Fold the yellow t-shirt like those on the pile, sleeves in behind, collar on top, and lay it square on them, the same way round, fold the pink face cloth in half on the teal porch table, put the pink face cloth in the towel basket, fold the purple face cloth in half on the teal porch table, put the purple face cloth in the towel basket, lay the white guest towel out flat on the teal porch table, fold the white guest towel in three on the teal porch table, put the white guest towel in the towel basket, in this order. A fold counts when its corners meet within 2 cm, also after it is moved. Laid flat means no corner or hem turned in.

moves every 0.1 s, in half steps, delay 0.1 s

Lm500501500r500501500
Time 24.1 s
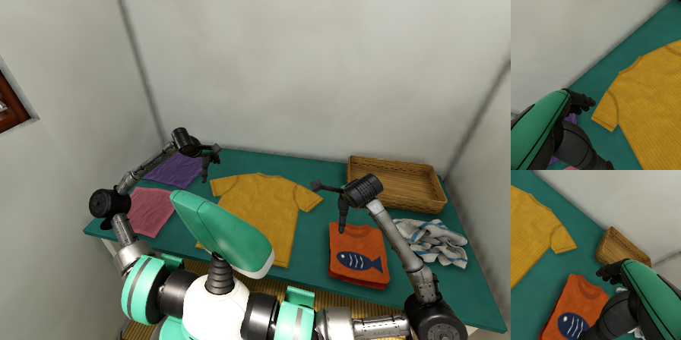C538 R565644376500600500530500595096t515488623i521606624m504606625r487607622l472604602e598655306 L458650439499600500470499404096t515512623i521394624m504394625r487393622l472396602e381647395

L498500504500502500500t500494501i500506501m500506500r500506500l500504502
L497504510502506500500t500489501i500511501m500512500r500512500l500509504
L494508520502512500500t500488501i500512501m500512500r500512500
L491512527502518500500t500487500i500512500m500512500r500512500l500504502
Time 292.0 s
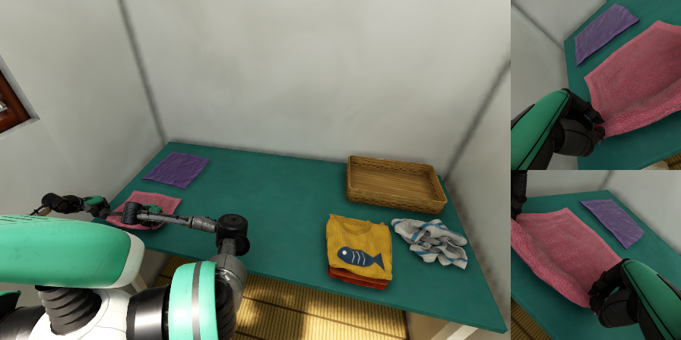C538 R392696414489599503500497600000t515549620i520560626m504557625r488552622l472554610e482658371 L341697426501600503477503403000t518453621i521439627m503449624r487451622l473449610e306643322

hold
Ri499475489l500499500
Rt505527483 Lm502509495l500501500
L500500498
R500494502m501488494 L502496500
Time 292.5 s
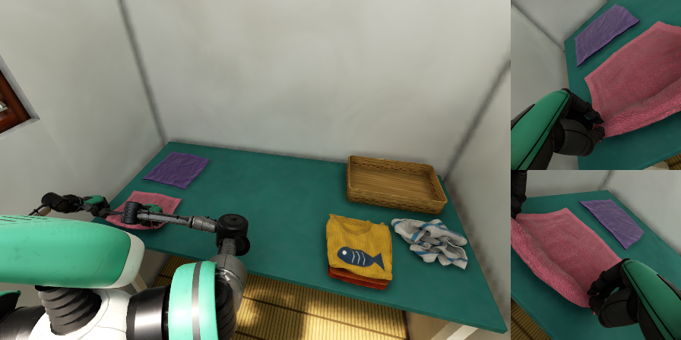C538 R392696414489599503500497600000t517549620i523560626m504557625r488552622l472554610e482658371 L341697426501600503477503403000t518453621i521438627m503448624r487451622l473449610e306643322

R502486504 L502486504500498500500
R505474509500498500500 L505474509
R511466513t504528483r500499500 L509464511500498500500
R516454518500496500500i496474488e511474509 L513454513500496500500
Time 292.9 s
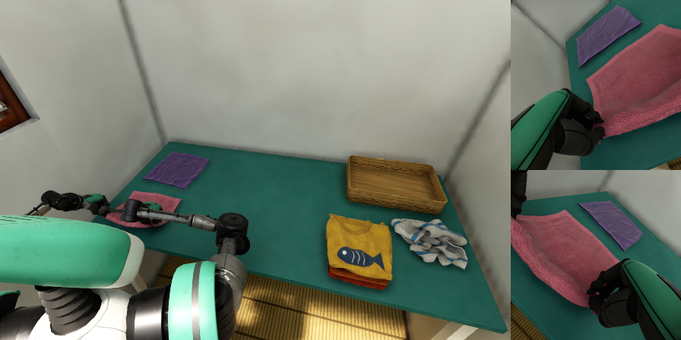C538 R393692415489599502499497600000t517549620i523560626m503557625r488552622l472553610e482656372 L342693427501600503478503402000t518453621i521438627m503448624r487451622l473450610e306642323

R520444518e515468509 L517444514
R524440518500496500500m501487494l500499500 L521438510500496500500
R525440514500496500500 L524436506500496500500
R527438512498496500500t504528482m502487494 L524438502498496502500e509474517
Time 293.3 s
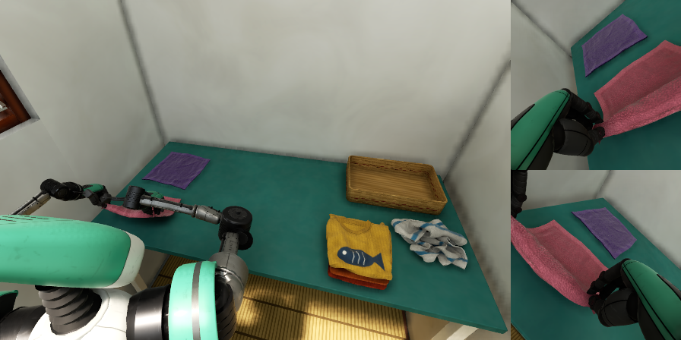C538 R397680419489599502497497600000t517549620i523560626m502556625r488551622l472553610e486650374 L345681430501600503481503402000t518453621i521438627m503448624r487451622l473450610e308639327

R529438513496494500500i497473488r500499500 L526440500496494502500
R531440511496494500500 L528440497496494500500
R533442509496494500500 L531442495496494500500
R536442505498494500500 L535442493496494502500
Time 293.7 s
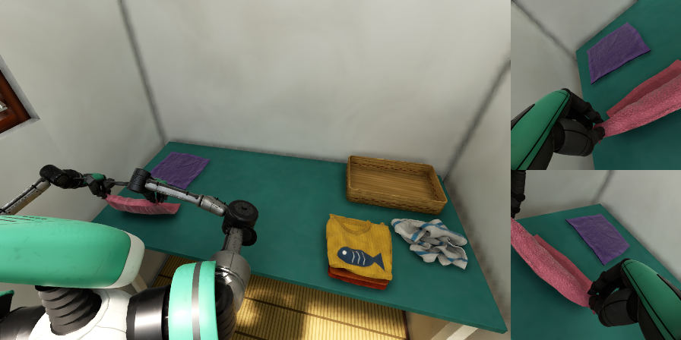C538 R404667422489599500493500600000t516549620i521560626m503556625r488550622l472552610e490645374 L351668430501600500485500401000t518453622i521439627m503448624r487451622l473450610e310634331

R540444502498494500500 L539444491498494502500
R542450498496494502500e535476495 L545448488496494500500
R547456492494494501500 L550456484494494499500
R551462489494492499500 L554462483494492501500
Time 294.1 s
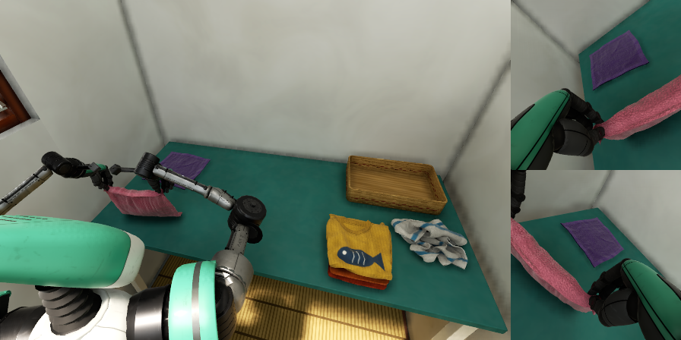C538 R412656422489599497488502599000t516549620i521560626m503556625r488550622l472552610e497640373 L360657427500600498490498401000t518453622i521439627m503448624r487451622l473450610e314629335

R556468485494492499500 L556470477494492501500
R556474483494492501500 L557474473494492499500e518480518
R556478481494492501500 L557478469494492499500e517478514
R558482481494492499500 L557482467494492499500
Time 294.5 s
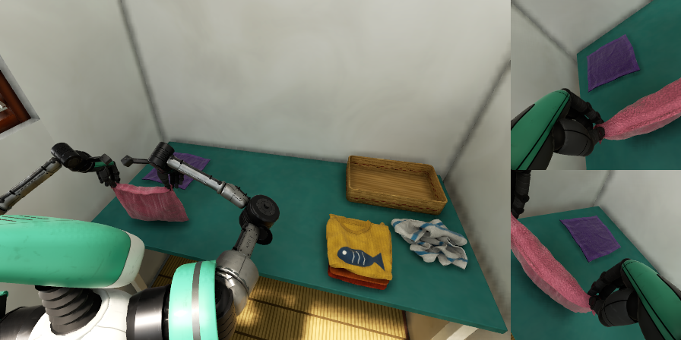C538 R424650418489599492483506598000t516549620i521560626m503556625r488550622l472552610e507639370 L372651422500600494495494400000t518453622i521439627m503448624r487451622l473450610e318625339

R558484481494492499500 L557484465496494500500
R554490483494492499500 L551490467496494502500
R546494484494494499500 L545492470496494502500
R537496487496496500500 L536496477496496500500
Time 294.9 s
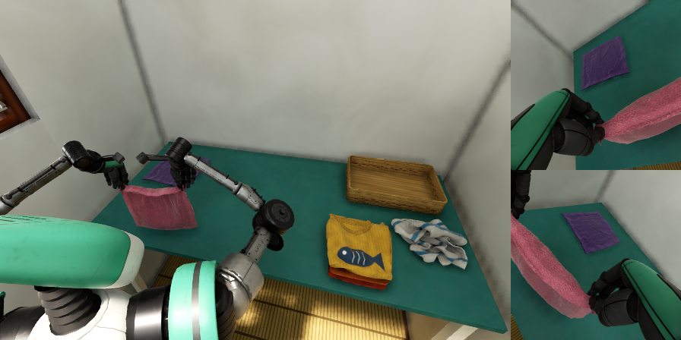C538 R436647415489599488477509597000t516549620i521560626m503556625r488550622l472552610e516640366 L384648415500600491501491400000t518453622i521439627m503448624r487451622l473450610e322623342

R527496490 L528498482496498500500
R517498493498498500500 L515500487
L507500495
hold
